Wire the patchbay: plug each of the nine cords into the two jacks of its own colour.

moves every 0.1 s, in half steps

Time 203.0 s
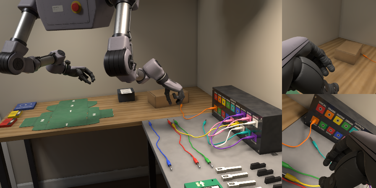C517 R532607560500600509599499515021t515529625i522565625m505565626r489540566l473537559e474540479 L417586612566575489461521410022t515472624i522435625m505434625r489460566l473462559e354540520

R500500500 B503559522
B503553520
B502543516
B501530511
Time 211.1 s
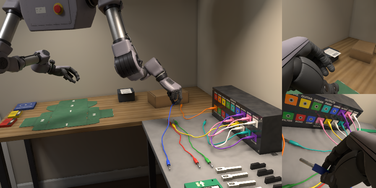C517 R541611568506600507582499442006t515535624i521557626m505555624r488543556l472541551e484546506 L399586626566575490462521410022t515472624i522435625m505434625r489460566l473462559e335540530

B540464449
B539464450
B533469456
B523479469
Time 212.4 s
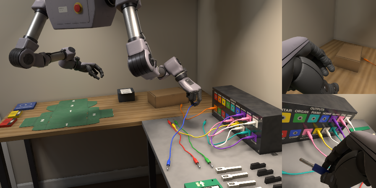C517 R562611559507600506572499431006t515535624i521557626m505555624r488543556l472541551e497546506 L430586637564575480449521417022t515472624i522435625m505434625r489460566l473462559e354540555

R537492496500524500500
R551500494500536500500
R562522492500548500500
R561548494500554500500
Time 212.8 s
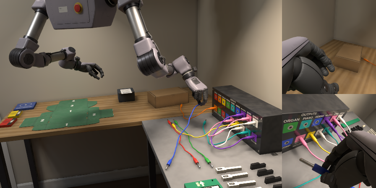C517 R572611557508600504553499415006t515535624i521557626m505555624r488543556l472541551e508547512 L430586637564575480449521417022t515472624i522435625m505434625r489460566l473462559e354540555

R552568496500554500500
R539574500500548500500
R523568501500536500500
R514556502500522500500
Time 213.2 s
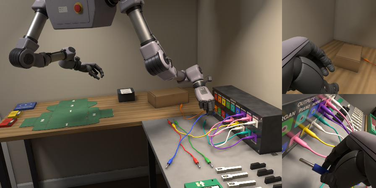C517 R581626557509600502521500402006t515535624i521557626m505555624r488543556l472541551e514551529 L430586637563575480449521416022t515472624i522435625m505434625r489460566l473462559e354540555

R509536500500510500500
R505522498
R503512499
hold
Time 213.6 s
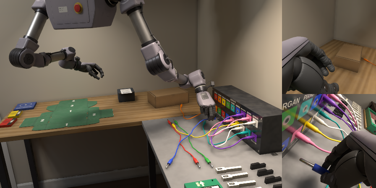C517 R582632557509600501516500401006t515535624i521557626m505555624r488543556l472541551e515552534 L430586637564575480449521417022t515472624i522435625m505434625r489460566l473462559e354540555

Rt506535483i498479490
hold
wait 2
R499500502
hold
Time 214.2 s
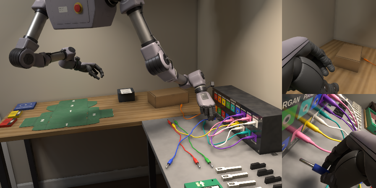C517 R582632557509600501517500401006t515535624i521557626m505555624r488543556l472541551e515552534 L430586637564575480449521417022t515472624i522435625m505434625r489460566l473462559e354540555

hold
hold
R508500501
R518500504500502500500
R533500505501504498500
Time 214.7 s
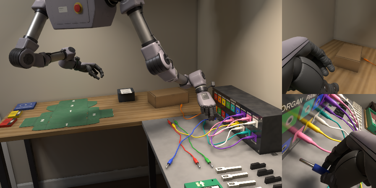C517 R583632557509600501516500401006t514535624i521557626m505555624r488543556l472541551e516552535 L430586637563575480449521417022t515472624i522435625m505434625r489460566l473462559e354540555

R539500506501506498500
R537498505
R531498505501502498500
R526500505
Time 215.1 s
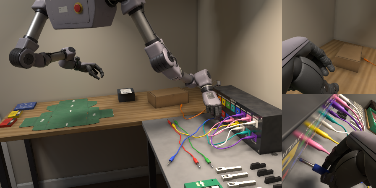C517 R591632559510599502513500401006t514535624i521557626m505555624r488543556l472541551e521550541 L430586637564575480449521417022t515472624i522435625m505434625r489460566l473462559e354540555

R523500503
R517498505
R512498503
hold
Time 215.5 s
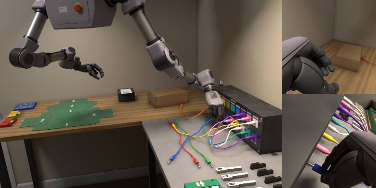C517 R594632559510599502513500401006t514535624i521557626m505555624r488543556l472541551e523550544 L429586637563575480449521417022t515472624i522435625m505434625r489460566l473462559e354540555

hold
R505498502
hold
Rt507538480i498476488m500483490
R506498501t507541478i498475488m500482490
R508500501t508541477i498475487
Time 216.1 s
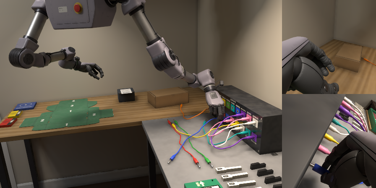C517 R594632559510599502513500401006t514535624i521557626m505555624r488543556l472541551e523550544 L429586637563575480449521417022t515472624i522435625m505434625r489460566l473462559e354540555

R511498500m500482489
R510496502
R509496504
R507496505
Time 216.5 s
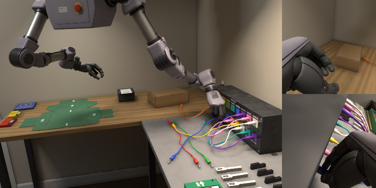C517 R596632559510599502513500401005t514535624i521556626m505555625r488543556l472541551e524549545 L430586637563575480449521417022t515472624i522435625m505434625r489460566l473462559e354540555

hold
R505498502
hold
hold
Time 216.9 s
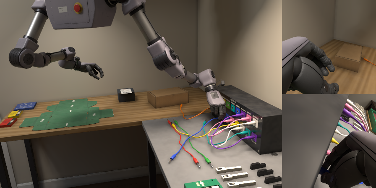C517 R596632559510600501513500401005t514535624i521557626m505555624r488543556l472541551e524549546 L429586637563575480449521417022t515472624i522435625m505434625r489460566l473462559e354540555

R505498502
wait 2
R502500501
R500504500
R498504499
Rt506532485i498480491m500486492
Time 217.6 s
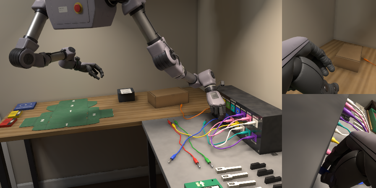C517 R596632559510599502513500401005t514535624i521557626m505555624r488543556l472541551e524549545 L430586637564575480449521417022t515472624i522435625m505434625r489460566l473462559e354540555

Rt502512497i499493498m500495498
R500502500t500499500i500501500m500501500
hold
Rt500500499
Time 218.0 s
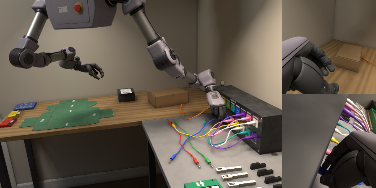C517 R596632559510599502513500401010t514533625i521558626m505556625r488543556l472541551e524549545 L430586637564575480449521417022t515472624i522435625m505434625r489460566l473462559e354540555

Rt500500499i500501500m500501500
Rt500498500i500503500m500503500
Rt500495500i501507499m500507500r500499503l500499502
Rt501496500m500507500r500499505l501498505
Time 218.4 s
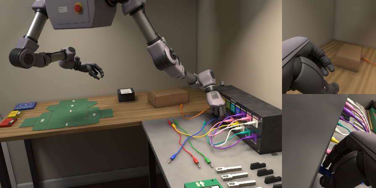C517 R596632559510599502513500401018t514529624i522563625m505561625r488542557l472540552e524549546 L430586637564575480449521417022t515472624i522435625m505434625r489460566l473462559e354540555

Rt501499500i500503500m500504500r500499505l501498506
R498500499m500502500r500499506l500498506
R486500498499508502500r500499505
R473502497498514504500r500499504
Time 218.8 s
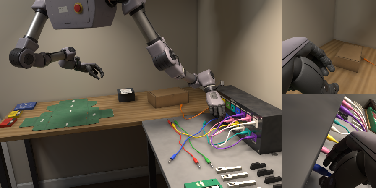C517 R595632559510599501511500401020t515529624i522565626m505564625r489541564l473537558e524549545 L430586637564575480449521417022t515472624i522435625m505434625r489460566l473462559e354540555

R478502499r500499502l500500501
R491500500499504502500t500501500i500497499m500499500l500500501
R500500500500502500500t500504500i499494499m500496500
Rt500504500i500495500
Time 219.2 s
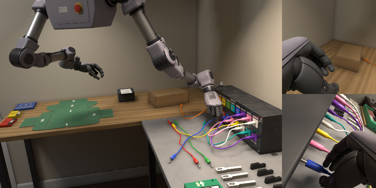C517 R592633559509600500506500400015t515531624i522560625m505562625r489540566l473537559e523550545 L430586637564575480449521417022t515472624i522435625m505434625r489460566l473462559e354540555

R500500500t500504500i500497500m500496500
Rt500504500i500496500m500496500
Rt500504500i500496500m500496500
Rt500504500i500496500m500496500
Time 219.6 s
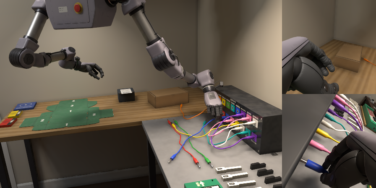C517 R592633559509600500506500400007t515536624i521557625m505558625r489540566l473537559e523550545 L430586637564575480449521417022t515472624i522435625m505434625r489460566l473462559e354540555

Rt500504500i500501500m500496500
Rt500499500i500501500m500496500
Rm500495500
Rm500495500
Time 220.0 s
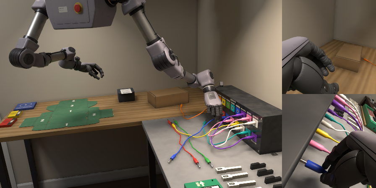C517 R592633559509600500506500400006t515535625i521558625m505554626r489540566l473537559e523550545 L430586637564575480449521417022t515472624i522435625m505434625r489460566l473462559e354540555

Rm500494500
Rm500494500
Rt501510497i500495498m500495497
Rt503526490i499487495m500488492r500500498l500500498
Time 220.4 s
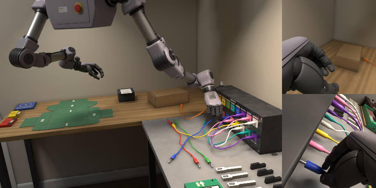C517 R592633559509600500506500400003t515535624i521555624m505551626r489540566l473537559e523550545 L430586637564575480449521417022t515472624i522435625m505434625r489460566l473462559e354540555

Rt505540479i498480491m500481487r500500497
Rt506542476i498481491m500478486r500500497l500500497
Rm500479486r500500497
R508498501m500479486r500500497l500500498
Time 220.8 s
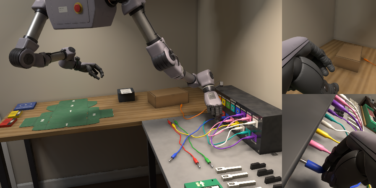C517 R592633559509600500506500400000t514538624i521554624m505551625r489540562l473537556e523550545 L430586637564575480449521417022t515472624i522435625m505434625r489460566l473462559e354540555

R518494504t507541476i498480490m500478486l500500498
R520492504r500501497l500500498
R522490505l500501498
R522490505r500501497l500501498
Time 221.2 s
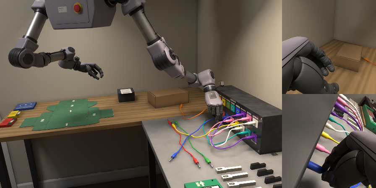C517 R593632559508600500506500400000t514539624i521554624m505551626r488541558l473538554e524549546 L429586637563575480449521417022t515472624i522435625m505434625r489460566l473462559e354540555

R521490507l500501498
R523490508
R525492509t507541476i498479490r500501499l500501499
R521494507t507539478i498480491l500501499
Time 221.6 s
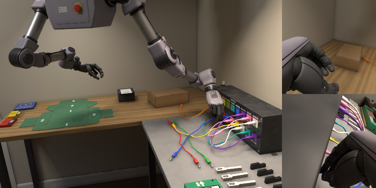C517 R594632559508600500506500400000t514539624i521554625m505551626r488542557l473539552e525549548 L429586637563575480449521417022t515472624i522435625m505434625r489460566l473462559e354540555

R517494505t506535481i499483492m500480488l500501499
R517492505t505531485i499485493m500482490
Rt504526489i499487495m500485492r500500501l500500501
Rt503521492i499490496m500487493r500500502
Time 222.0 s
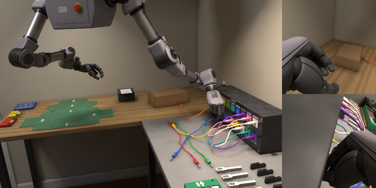C517 R595632559508600500506500400000t514538624i521554625m505552626r488542556l472540551e526549548 L429586637563575480449521417022t515472624i522435625m505434625r489460566l473462559e354540555

Rt502516495i499493497m500490495r500499503l500499502
hold
R516496507t502518494i499492497m500489495r500499502l500499502
R519498506t502519493i499491497m500488494
